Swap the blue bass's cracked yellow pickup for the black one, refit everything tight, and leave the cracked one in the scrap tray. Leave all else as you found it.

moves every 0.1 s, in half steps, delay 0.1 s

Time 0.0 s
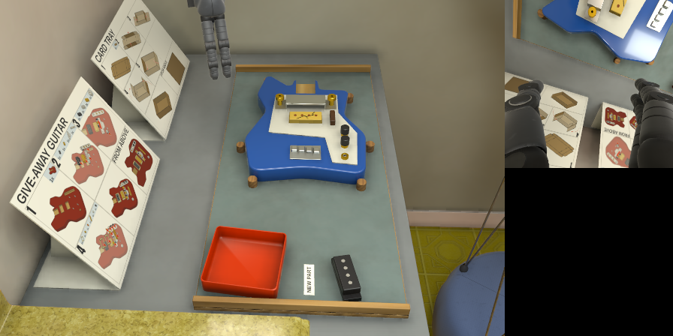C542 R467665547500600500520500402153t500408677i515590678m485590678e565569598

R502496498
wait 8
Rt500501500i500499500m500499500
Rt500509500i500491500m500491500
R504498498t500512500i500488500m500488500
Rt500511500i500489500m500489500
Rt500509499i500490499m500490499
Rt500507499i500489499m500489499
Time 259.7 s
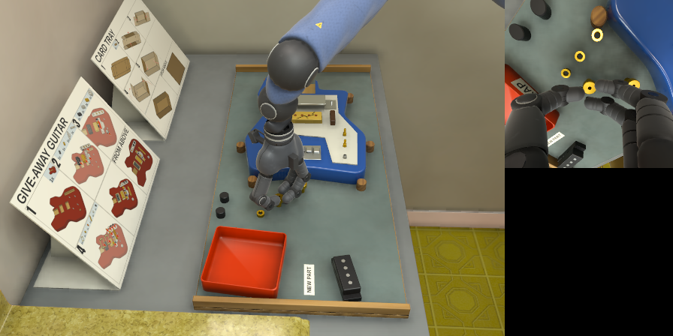C542 R503716467500600500576500565007t500482659i515518661m485503658e582592532

hold
hold
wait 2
R502502498t500505497i500491495
R502506498t500505498i500491496
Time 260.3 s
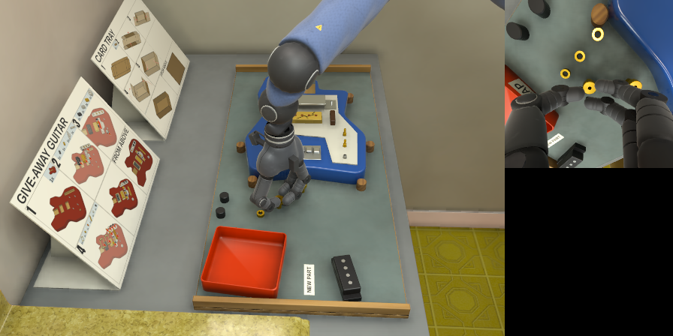C542 R503717467500600499576500565007t500482659i515518661m485503658e583593532

R500508498t500504498i500492496m500501501
R500506498
R502496498
hold
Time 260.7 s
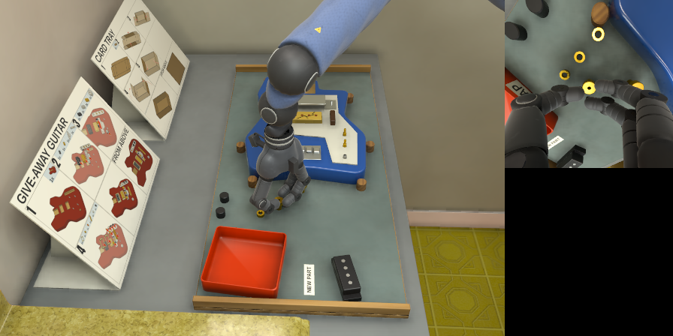C542 R503717467500600500576500565007t500481660i515518661m485504659e582593532

hold
hold
hold
hold
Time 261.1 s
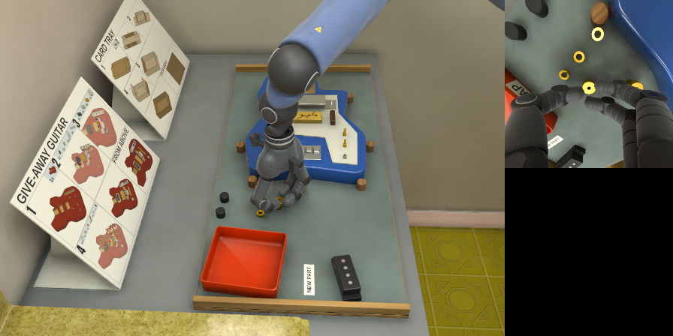C542 R503717467500600499576500565007t500481660i515518661m485504659e582593532

Rt500503499i500495498
Rt500501500i500498500
Rt500499500i500501500m500501500
Rt500497500i500503500m500503500
Rt500496500i500504500m500504500
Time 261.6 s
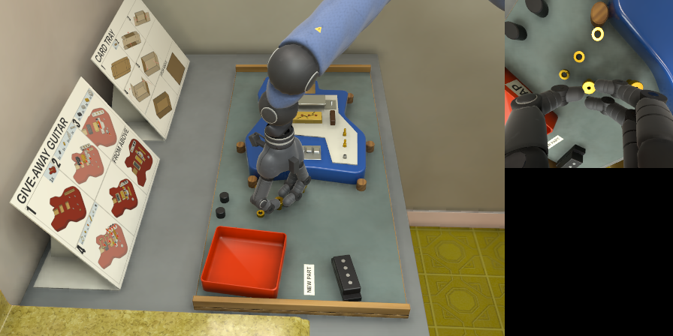C542 R503717467500600499576500565008t500481660i515518661m485504659e582593532

Rt500493500i500508500m500513501
Rt500497499i500504499m500515501
Ri500501499m500513501
Rt500501499
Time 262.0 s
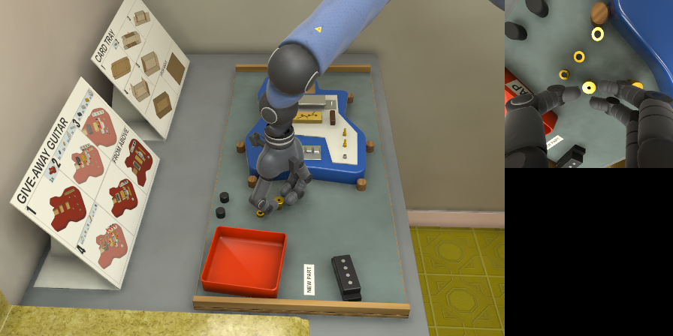C542 R503717467500600499576500565023t500475659i515524660m485519659e582593532

hold
Ri500499500
hold
hold
R500480496
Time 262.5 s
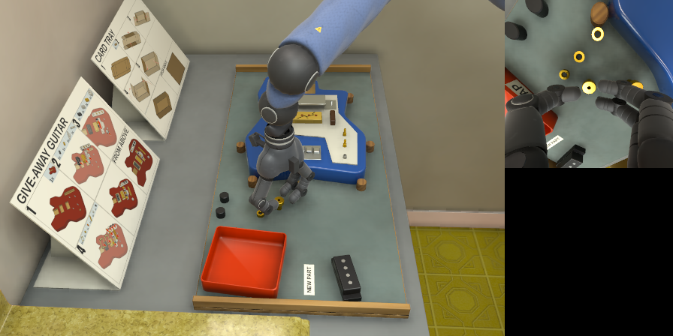C542 R503717467500600499576500565024t500476659i515522660m485522660e582593532

R500460496
R502442498
R502436498
R500438498
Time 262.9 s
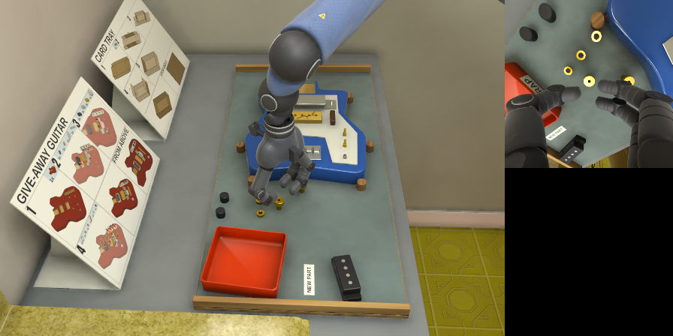C542 R503705467500600499576501565024t500476659i515522660m485522660e585588532

R500446498
R500458498
R500468498
R500480498
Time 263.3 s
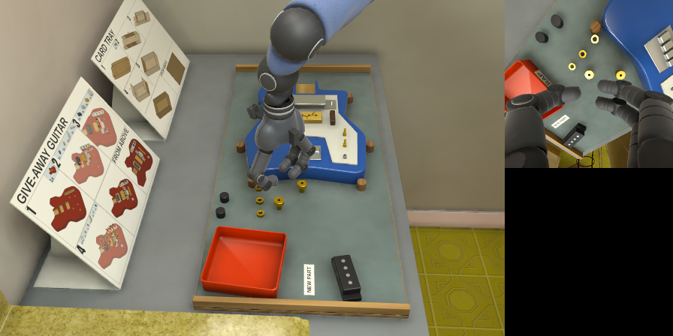C542 R503697467500600499576500565024t500476659i515522660m485522660e587583531

hold
hold
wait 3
Rt500492507i500508507m500508507
Rt500474517i500529518m500529518
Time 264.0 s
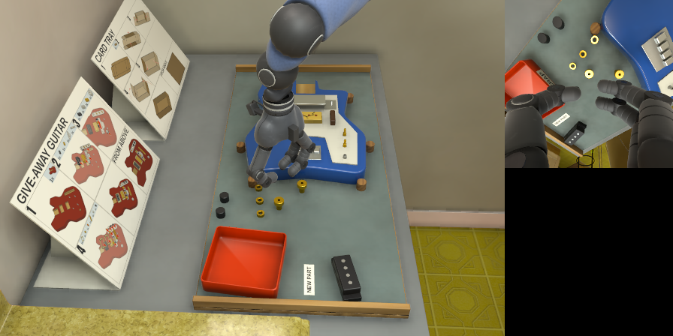C542 R503697467500600499576500565024t500476659i515522660m485522660e587582531

Rt500451519i500546519m500547519
Rt500446511i500553511m500554511
Rt500461502i500537502
Rt500478498
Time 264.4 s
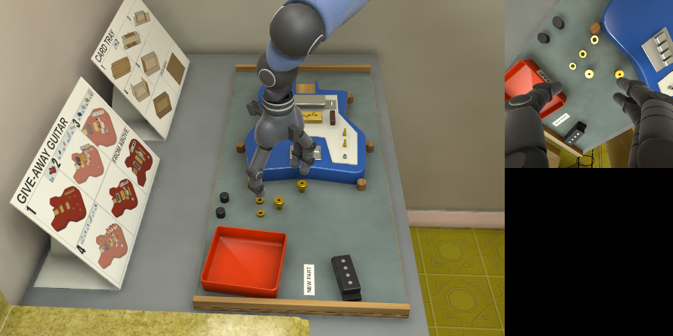C542 R503697467500600499576500565138t500419679i515579680m485579680e587582531

Rt500489498i500512498m500512498
hold
Rm500505499
R504498504500504500500t500507500i500493500m500492500
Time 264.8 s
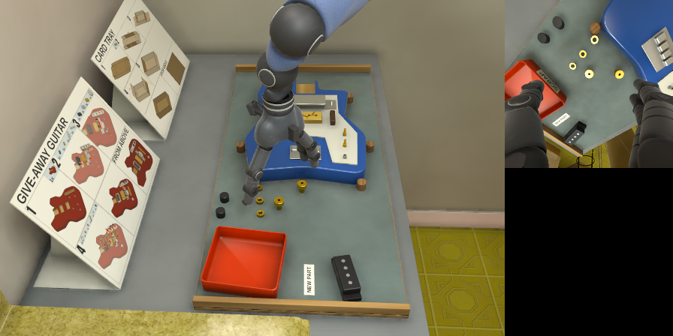C542 R503697467500600499576500565153t500408677i515591678m485591678e587582531

R507498520502518500500t500512500i500488500m500488500e509502513
R510498537502530500500i500489500m500489500e517506523
R512496543500536500500t500509499i500490499m500490499e520512531
R511496545500538500500t500507499i500490499m500489499e522506529
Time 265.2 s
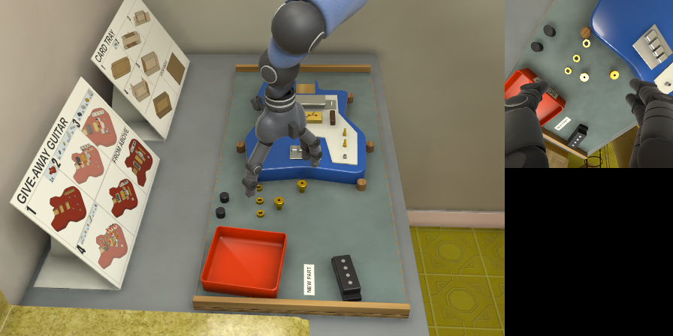C542 R505697475500600500587500549134t500421677i515577679m485577678e591583536

R511496545500538500500t500507500i500489500m500489500e525486517
R511496545502536500500t500506500i500489500m500488500e525486515
R511496545502536500500t500507500i500488500m500487500e523502523
R511500545500538500500t500507500i500489500m500488500e520514529
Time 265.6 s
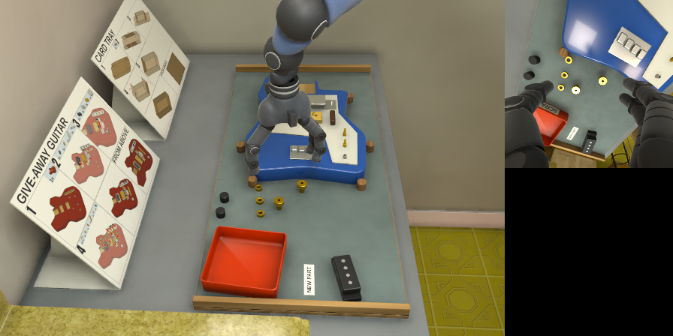C542 R507697485500600500597500523111t500429677i515563678m485562678e597581540

R511498547500538500500t500508500i500488500m500488500
R513498545502536500500t500508500i500488500m500488500
R513496545502536500500t500509500i500488500m500488500
R512498543500536500500t500509500i500488500m500488500
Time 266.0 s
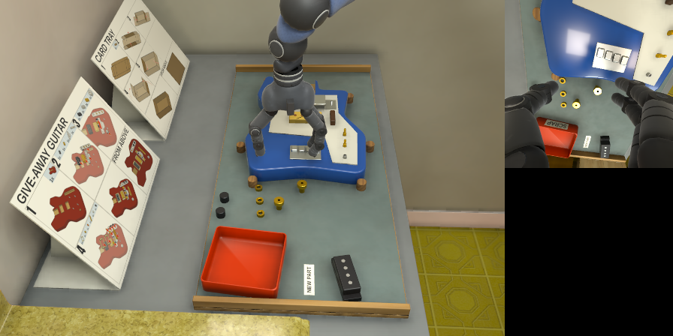C542 R510697494500600500600500498091t500437677i515551678m485550678e603584547

R511498545500538500500t500510500i500488500m500488500
R511498547502538498500t500510500i500489500m500495500
R511496545502536498500t500511500i500495500m500495500e519506519
R512498543500536500500t500512500i500496500m500496500e522486509
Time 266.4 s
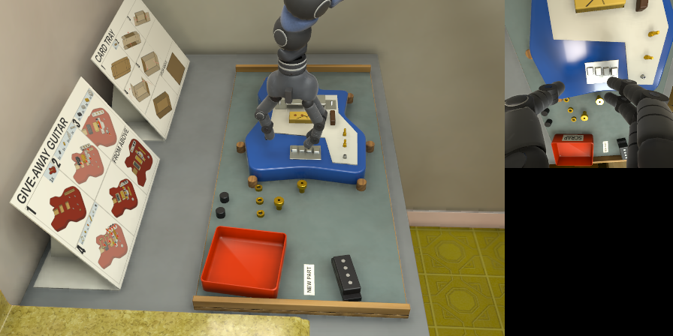C542 R512697506500600500594500467065t500451677i515537678m485538678e608586552

R511496545500538500500t500512500e524484507
R511494545502538500500t500501500i500497500m500498500e521500513
R511498547502536500500t500503499i500495499m500495499e521512521
R511498545502536500500t500501500i500499500m500499500
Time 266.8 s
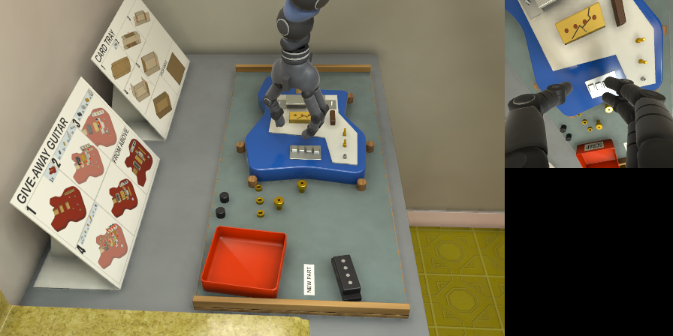C542 R515697516500600500581500442054t500458677i515534678m485535678e614584555

R511498545500538500500t500506499i500498499m500497499
R513496545500538500500t500509498i500496499m500496499
R513496545502536500500t500501500i500501500m500501500
R511496545502536500500t500500501
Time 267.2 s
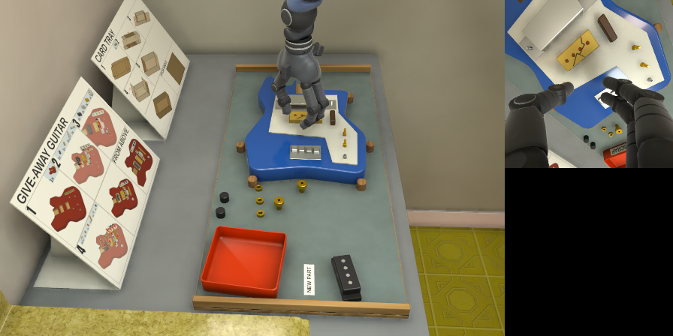C542 R517697526499600499564500423044t500465675i515531677m485531677e619587560

R511498545502538498500e515512515
R511498545500538498500e515510513
R511496545500536500500
R511496545502536500500e517506513
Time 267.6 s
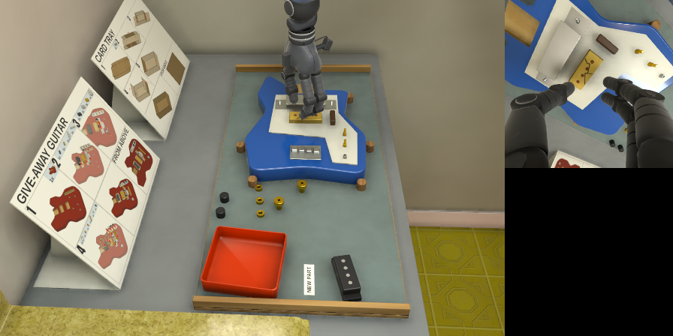C542 R520697537500600499537499407048t500464677i515534678m485534678e624589564

R511496545502538500500e516488503
R512496543502538500500e514490503
R511496545502536500500e514506509
R512498543500534500500e513514513
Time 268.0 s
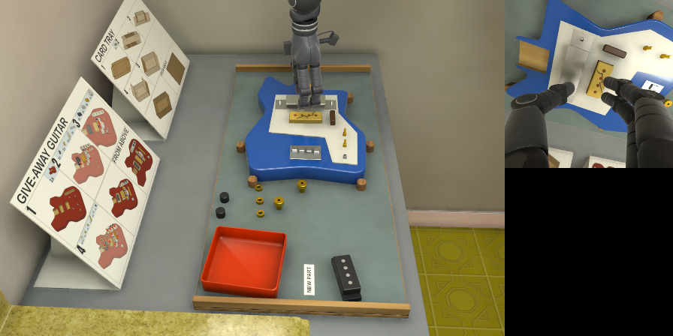C542 R522697548500600500509500400048t500464677i515534678m485534678e628588565

R510498537500530500500
R507496526502522500500
R503496510
hold
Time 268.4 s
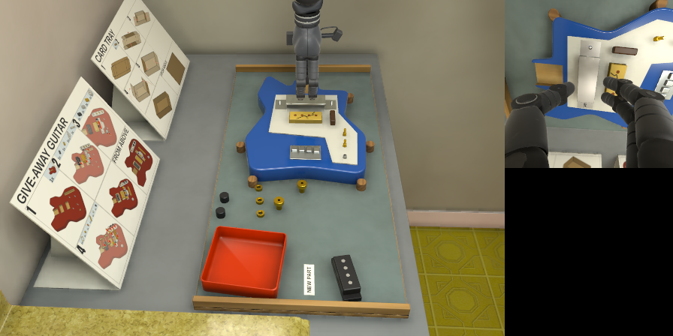C542 R524697554500600500493500400048t500464677i515534678m485534678e630589567

R502496496500500500500
hold
R502502498
R500516496
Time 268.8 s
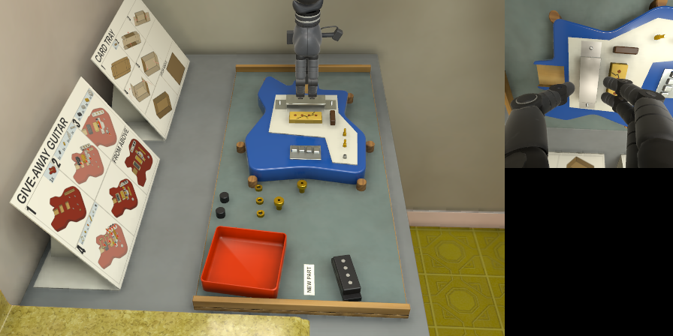C542 R524697554500600500493500400048t500464677i515534678m485534678e630590567

R500528496
R500532496
R500528498
R502524498
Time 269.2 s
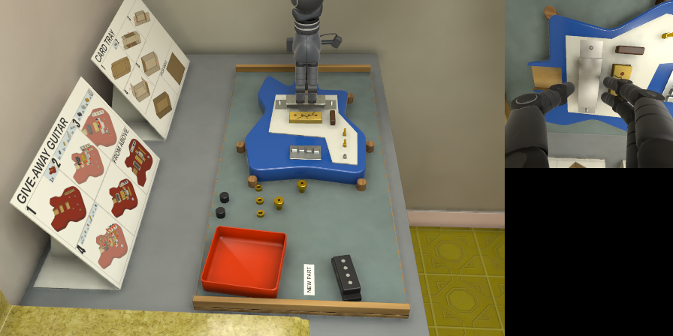C542 R523704554500600500493500400048t500464677i515534678m485534678e629593568

R502516496
hold
hold
Rt500503500i500498501m500498501
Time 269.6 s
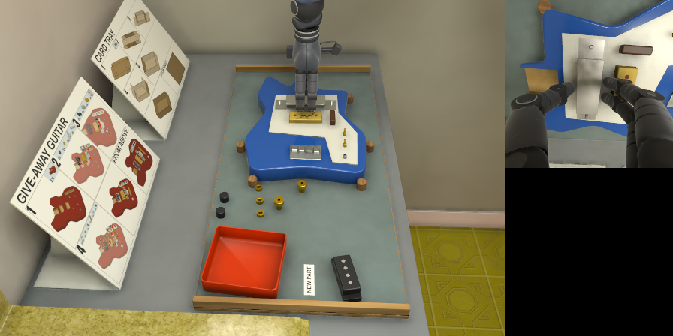C542 R524707553500600500493500400048t500464677i515534678m485534678e629595569

R500498498t500505500i500496501m500496501
Rt500505500i500495500m500496500
Rt500505500i500494500m500494500
Rt500505500i500494500m500494500
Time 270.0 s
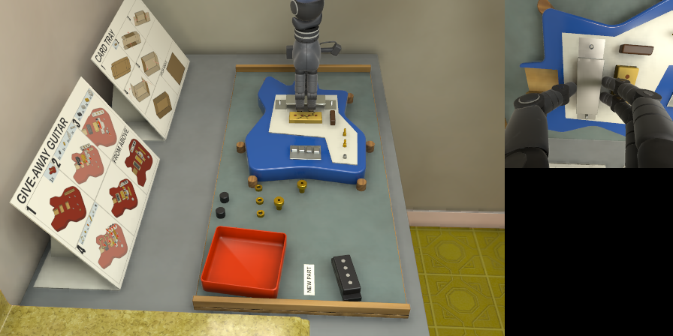C542 R523707554500600500493500400039t500469677i515530679m485529678e628595569

Rt500501500i500499500m500499500
Rt500505499i500497499m500498499
Rt500509497i500494498m500495498
Rt500512496i500491497m500492497
hold
Rt500512496i500490497m500491497
Rm500491498
hold
R502494498
R502478498
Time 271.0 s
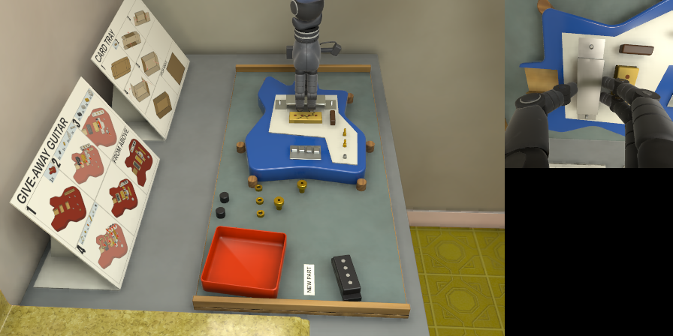C542 R523707554500600500493500400036t500470676i515529678m485529678e629595569

R502458496e500480492
R510444495500492500500
R520438493500478500500
R531452492500468500500
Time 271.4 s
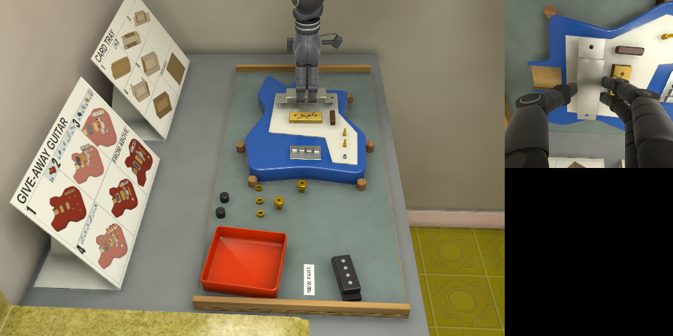C542 R526697553500600500501500400036t500470676i515529678m485529678e632589568

R537472490500464500500
R537488490500464498500
R537496490500464498500
R537496490500462500500e528494508
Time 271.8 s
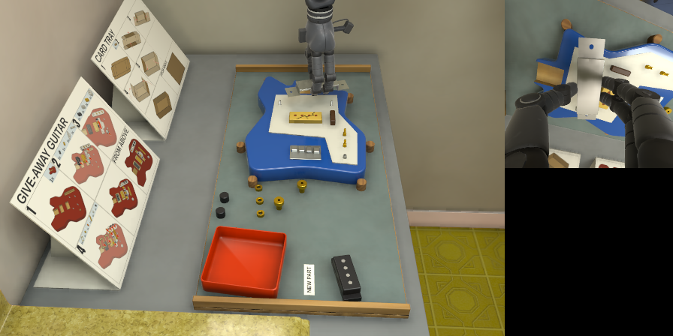C542 R533694551500600500528500404036t500470676i515529678m485529678e639587569

R539494490500462500500
R539494488500462500500
R537498488500462500500
R537498490500462500500
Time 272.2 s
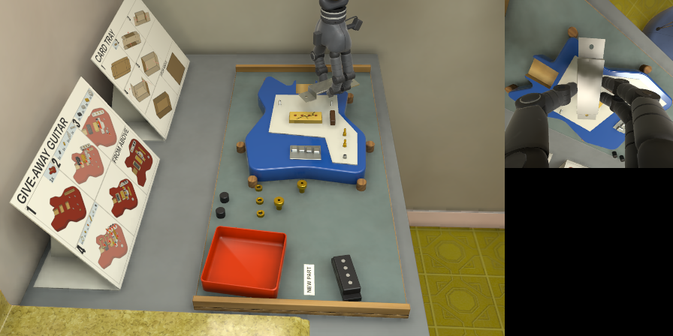C542 R540694550499600500551500414036t500470676i515529678m485529678e646586571

R537496490500464500500
R539494490500462498500e528498508
R539496490500462498500e528496506
R537496488498464500500e528500508
